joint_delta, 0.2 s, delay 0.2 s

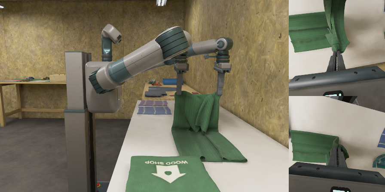R joints 118 39 -94 120 -63 85 -99, 473 -130 1043, 0 11 -99, 0 99 11, 4. L joints 112 -20 -109 28 119 -100 45, 696 -133 1044, 0 10 -100, 0 100 10, 4. Torso joints 600. Base. Camera 295 -1275 1206, -1 99 -16, 100 1 0

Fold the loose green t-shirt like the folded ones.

R500505501501501503497496 L497486499476496493490496 B500500500
